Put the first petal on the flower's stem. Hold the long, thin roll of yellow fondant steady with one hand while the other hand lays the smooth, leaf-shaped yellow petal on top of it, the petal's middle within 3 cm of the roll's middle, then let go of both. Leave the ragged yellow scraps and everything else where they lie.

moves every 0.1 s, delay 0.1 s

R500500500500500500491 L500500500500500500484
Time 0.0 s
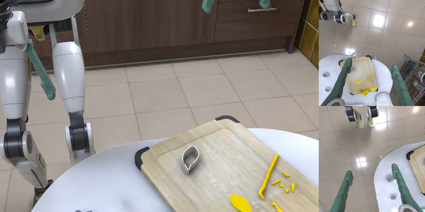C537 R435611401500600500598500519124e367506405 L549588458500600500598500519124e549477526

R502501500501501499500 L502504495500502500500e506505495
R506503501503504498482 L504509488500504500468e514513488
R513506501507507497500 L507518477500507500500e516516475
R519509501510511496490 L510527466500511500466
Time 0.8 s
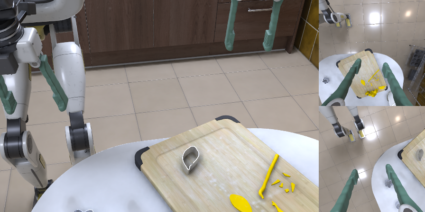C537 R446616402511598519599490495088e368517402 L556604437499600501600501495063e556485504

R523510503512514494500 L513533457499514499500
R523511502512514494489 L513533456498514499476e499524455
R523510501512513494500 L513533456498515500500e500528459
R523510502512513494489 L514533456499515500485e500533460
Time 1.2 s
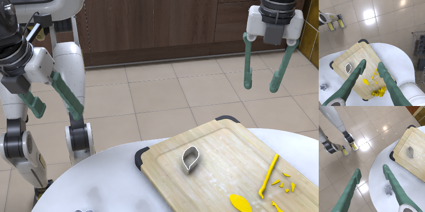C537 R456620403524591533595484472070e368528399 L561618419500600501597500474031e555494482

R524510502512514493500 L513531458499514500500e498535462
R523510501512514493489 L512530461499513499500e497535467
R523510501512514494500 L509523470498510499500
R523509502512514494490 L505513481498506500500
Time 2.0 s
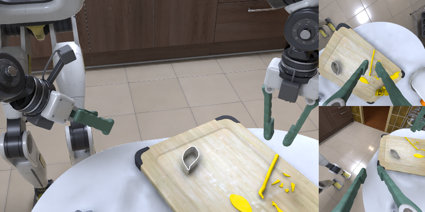C537 R476629404555570546572488432033e366555398 L568634399500600500588500452023e552513460

R524510501512514493500
R523510501512514493500
R521508500510513494500
R518507500509511496500
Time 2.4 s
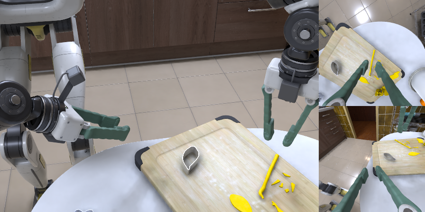C537 R486633405570556545557496418025e365569400 L568634399500600500588500452023e553512460

R512505500506507497500
R506503501503503498500
hold
hold
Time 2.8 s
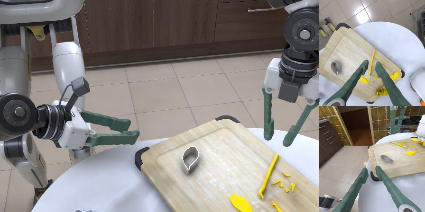C537 R491635405575550543549500413025e365577403 L568634399500600500588500452023e553512460

hold
L500501499
L498506497499501498500e503506501
L497514494498501496500e504512499
L495523489496501493500e501515494
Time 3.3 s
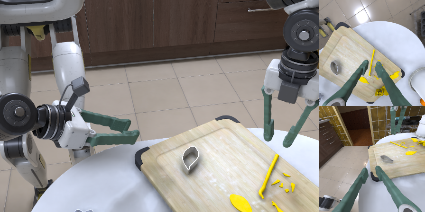C537 R491635405575550543549500413025e365577403 L567635398501600500587499451023e553514460

L494530485495501492500e499519490
L494530487495501493500e500521491
L496525491497501495500e501519494
L498518496498501497500e499514494
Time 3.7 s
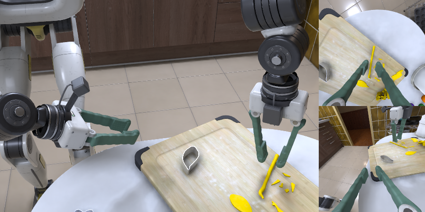C537 R491635405575550543549500413025e365577403 L565646393511599494586487451023e553521456

L500513499
L500508500
L500504500
L500501500
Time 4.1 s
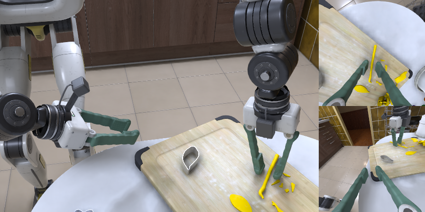C537 R491635405575550543549500413025e364577403 L565652392514599492585484450023e553526455

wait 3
L500502500
L500504500
hold
hold
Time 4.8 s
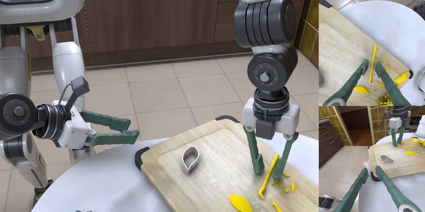C537 R491635405575550543549500413025e365577403 L565653392513599492585484450022e553526454

hold
L501502500502500502495
L501501499503500504488
L501502499503500506500
L501502500504500507485
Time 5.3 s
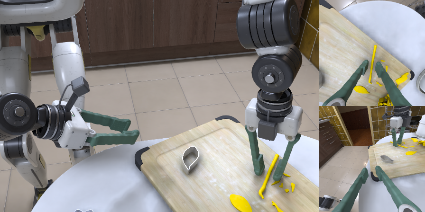C537 R491635405575550543549500413025e365577403 L565653392510599494586488450022e552527454

L500502500504500507500
L500501499503500505497
L500501500502500503500
L500501500501500501505
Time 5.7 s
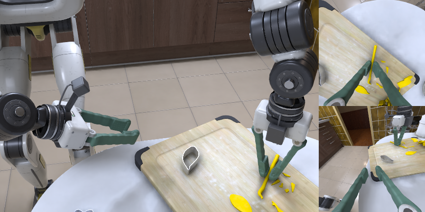C537 R491635405575550543549500413025e364577403 L565654392501600500586499449003e551530452

L500500500
L500499501500500500505
L498499505499502500500
L494499510499504500500
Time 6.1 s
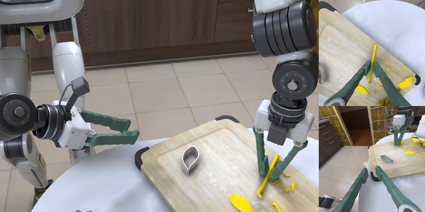C537 R491635405575550543549500413025e365577403 L565653392500600501586500449006e551530451

L489499518500506500500
L486499523500508500500
L490500517500506500500
hold
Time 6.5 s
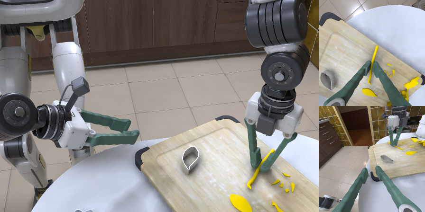C537 R491635405575550543549500413025e365577403 L561653398500600500581500442005e554526457

L500501501
L500501500
hold
L500500501
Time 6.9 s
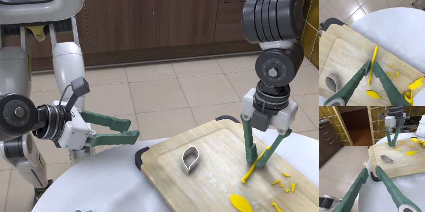C537 R491635405575550543549500413025e365577403 L560653400500600500580500440005e555525458

L498500505500502500500
L494500510500504500500
L490500517500506500500
L487500522500508500500
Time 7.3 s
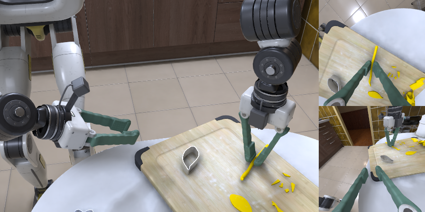C537 R491635405575550543549500413025e365577403 L559653402500600500579500438005e556525459

L484500526500509500500
L483501528500509500500
L483501528501510500500
L483501528501510501500
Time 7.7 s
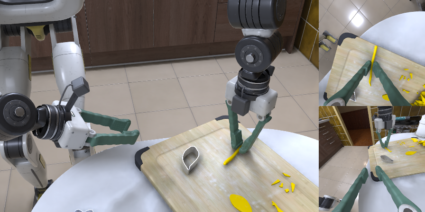C537 R491635405575550543549500413025e365577403 L552653413501600499570499429005e560521466

L481501525501510501500
L479501521501509500500
L475501516501508500500
L473501511500507500500
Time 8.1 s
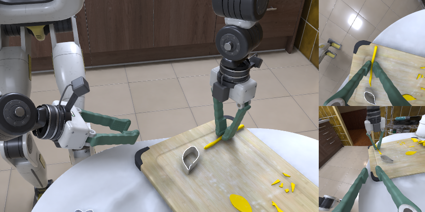C537 R491635405575550543549500413025e365577403 L544653423500600500559499419005e562519470

L477501506500505500500
L483501504501503501500
L491500502
L496500501500501501500
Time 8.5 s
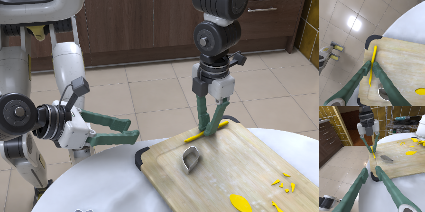C537 R491635405575550543549500413025e365577403 L535653427500600500553500415005e560518468

hold
L500500500500500500500
hold
hold
L496500497
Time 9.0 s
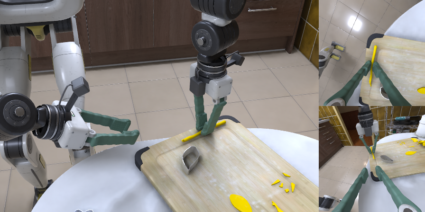C537 R491635405575550543549500413025e364577403 L534653427500600500552500415005e560518468

L490500494
L483500490
L477500488
L474500485e491509483
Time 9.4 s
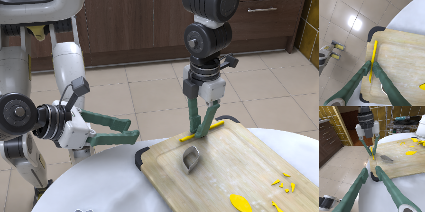C537 R491635405575550543549500413025e365577403 L529653424500600500552500415005e558518464

L473500485500501500500e493516485
L474500485e495517487
L475500487500502500500e494515487
L481499489e495511490
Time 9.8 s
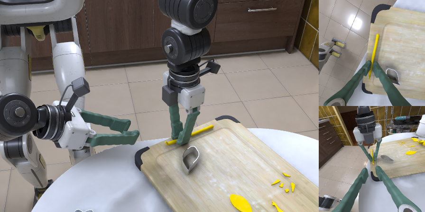C537 R491635405575550543549500413025e364577403 L517653418500600500551500414005e554523457

L488501494500502500500e496507493
L495500497
hold
hold
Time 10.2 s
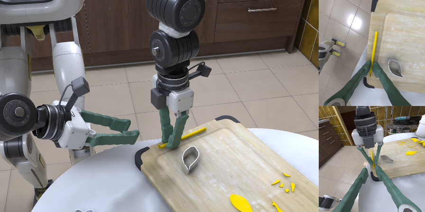C537 R491635405575550543549500413025e365577403 L513653415500600500549500413005e552526454

L495500497e498504497
L490501494e498506495
L487501493e496509493
L487500493e494507492
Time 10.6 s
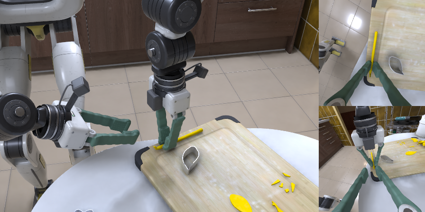C537 R491635405575550543549500413025e365577403 L510653414500600500549500413005e551528453

L491500495
hold
L500500500
hold
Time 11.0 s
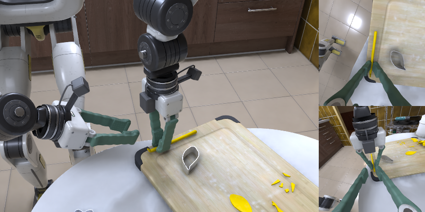C537 R491635405575550543549500413025e365577402 L507653412500600500549500413005e550529450

L500500500500500500511
L500499500
L500498500
hold
L500498500
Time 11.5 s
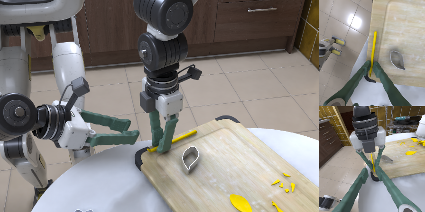C537 R491635405575550543549500413025e364577403 L507653412500600500549500413013e550529450

L500494500
L501488499499500500500
L505482496498500499500
L509479491495500497495
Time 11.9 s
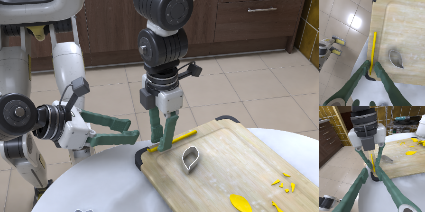C537 R491635405575550543549500413025e365577403 L507650412500600500549500413016e550527451

L517481481491499495500
L525486474487499492493
L530490469485499491500
L531490467484499490500
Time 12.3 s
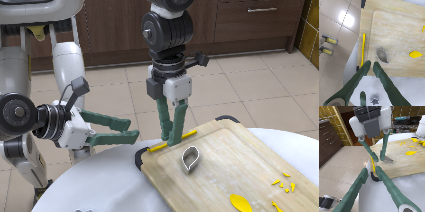C537 R491635405575550543549500413025e364577403 L514642405508599487549485414007e552522455

L532490467483498490500e506503506
L531489468483498490493
L531490468483499490500
L531490468483499490500
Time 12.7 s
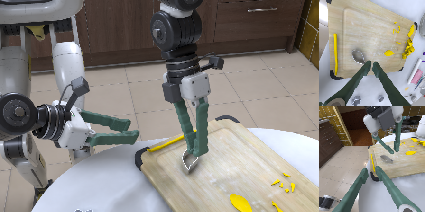C537 R491635405575550543549500413025e365577403 L527638391522591465547459422000e554522458

L531489469483499490500
L529490471485499490500
L521492478488499493500
L513496486492499495500
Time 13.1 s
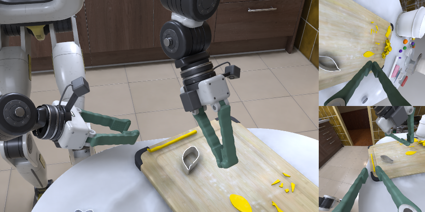C537 R491635405575550543549500413025e365577403 L541634378534576445540436435000e556525459

L506498493
hold
hold
L500500501
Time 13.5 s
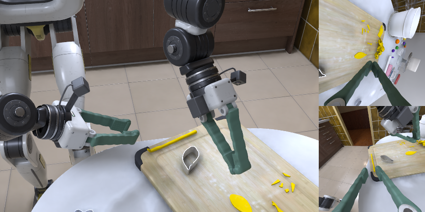C537 R491635405575550543549500413025e365577403 L544632374538571441538429440000e556526459

L501501500
L502507498
L503515496500501500500
L505525492
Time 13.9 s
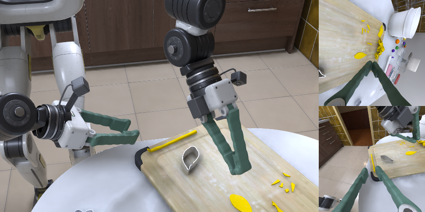C537 R491635405575550543549500413025e365577403 L544633373538571441538429440000e556526458

L508532490500501500500
L507532491
L505527494499501500500
L502519497
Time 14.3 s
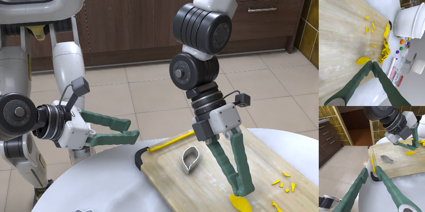C537 R491635405575550543549500413025e365577403 L547646370538571440537430439000e554534455

L501513500
L500507500
L500503500
hold
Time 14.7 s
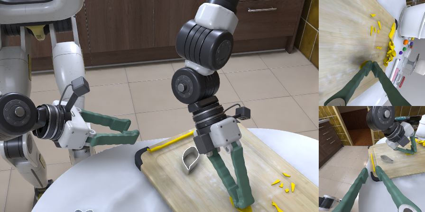C537 R491635405575550543549500413025e365577403 L548652369537570440537429440000e554538454

hold
L499502502
L499502506
L498502515
L497502525
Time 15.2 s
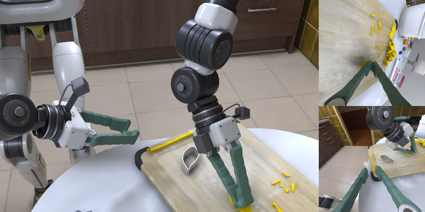C537 R491635405575550543549500413025e365577403 L548652370537570439537429440000e554538454

L496502533
L496502538
L496502541e515503523
L495502541
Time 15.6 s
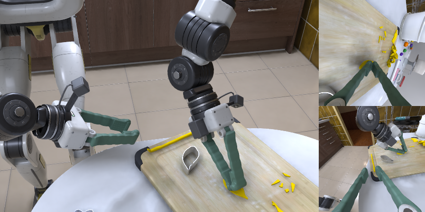C537 R491635405575550543549500413025e365577403 L546652382537570439537429440000e559537460

L496502541
L496502541
L495502541
L495502542
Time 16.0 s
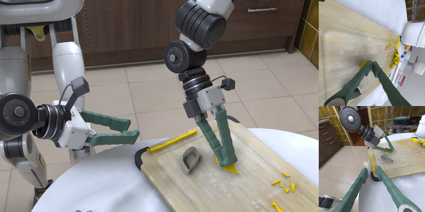C537 R491635405575550543549500413025e364577402 L544652399537570439537429440000e565538470

L495502542
L496502540
L496502534e513509532
L496502528e513514536
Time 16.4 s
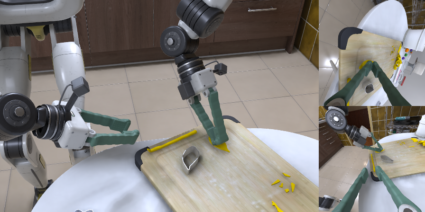C537 R491635405575550543549500413025e364577403 L542652416537570439537429440000e570539481

L497502524e509515532
L497502519e505512522
Re500500500 L499501514e503507511
L500501507
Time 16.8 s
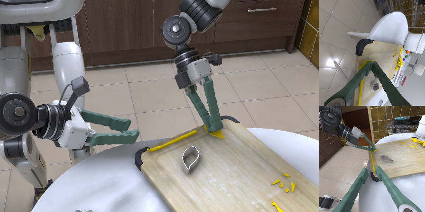C537 R491635405575550543549500413025e364577402 L541652426537570440537429440000e574544493

hold
hold
hold
R505503502 L496501504
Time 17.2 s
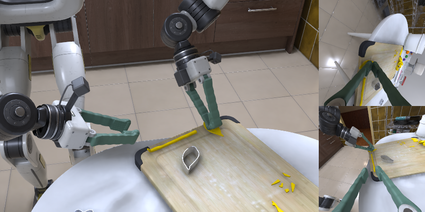C537 R491635405575550543549500413025e365577403 L540652428537570440537429440000e574546494

R511506505 L495501509
R518511509500501500500 L497501508
R523515511 L499501504
R526517512500501500500 L499498502
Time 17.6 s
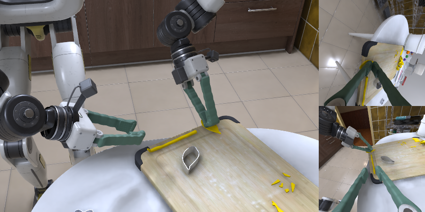C537 R495637407576550543549500413025e369578404 L539652430537571440537429440000e574548492

R524517511 L499494501500501500516
R517514508500501500500 L496494504500503500500
R509511504 L492494509500506501500e501509513
R504510502499501500500 L490495513500508500521e502514516
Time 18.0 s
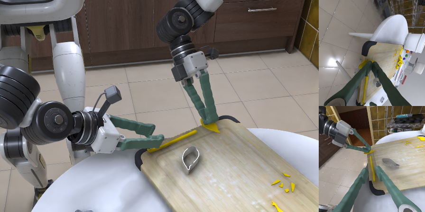C537 R504644411576550542548501412025e380580410 L538650432536571439536429439003e574549494

R502511501 L490498516500510500500e502514521
R501512501 L489502517499511500500e502512520
R500509500 L493510512499509500500e499509504
R501505500 L497515505499505500500e497506486
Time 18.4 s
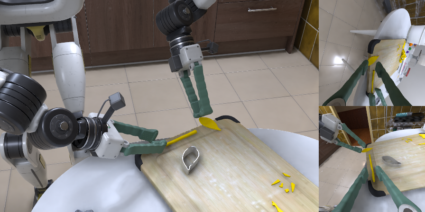C537 R506649412576550541548500412025e382583412 L533650439527571435527430434024e576554501

L501513496500503500500
R500501499 L505507492
L506503491
L505501494
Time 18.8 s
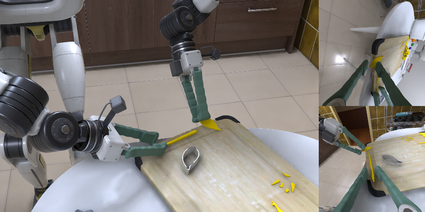C537 R506650412576550541548500412025e383583413 L534654438523571433524429433024e575553497

L503500496
R500500500
hold
hold
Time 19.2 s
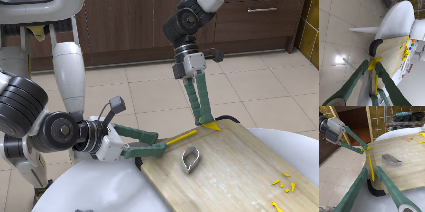C537 R506651412576550541548500412025e382583413 L535655436523571433524429433024e575550496

L500500501500500500476
L500500500
hold
hold
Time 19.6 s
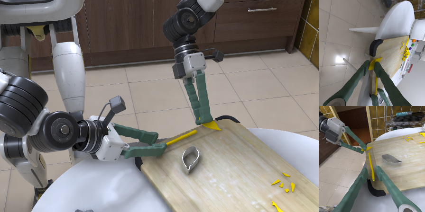C537 R506650412576550541548500412025e382583413 L535655436523571433524429433008e575550496

hold
hold
R500500500500500500493 L500500501
R501500499 L500496501
R502500499500500500486 L499490500
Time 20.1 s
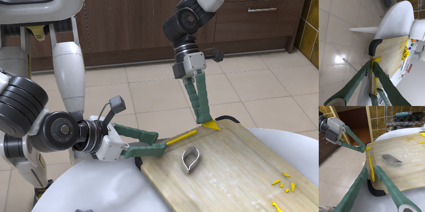C537 R506650412576550541548500412025e382583413 L535654436523571433524429434001e575550496

L496480497
R501501500500500500496 L492473493e501480503
L490477490e498482489
L489485489
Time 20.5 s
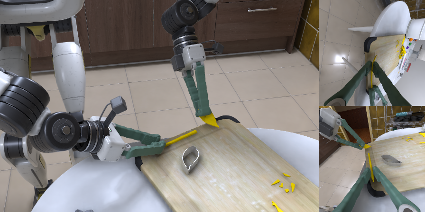C537 R506651412576550541548500412006e383583414 L533647435523571433524429433001e576544499

R501501500500500500497 L489489488
R501501500 L488490488500501500500e496488486
Re501501500 L487492488e497489493
R500500500500500500505 L486496488501501500500e494488485
